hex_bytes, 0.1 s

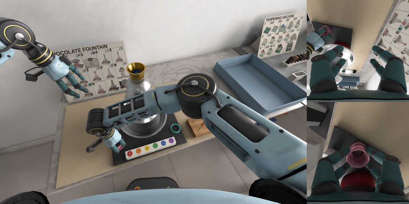R -173 576 182, 1 100 1, -73 0 69, 33, tips 19 -25 130, 19 25 130, -19 23 130, -19 -22 130. L -297 362 343, 23 97 12, -46 0 89, 65, tips 18 40 131, 19 -41 131, -19 -40 131, -19 40 131. Base. Head -3 54. Camera 641, 0 81 59, 100 0 0

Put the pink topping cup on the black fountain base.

802801822800800800D658008008008008008008008008008008008008008008008008008006C0800800800800800800800800800800800800800800800800800
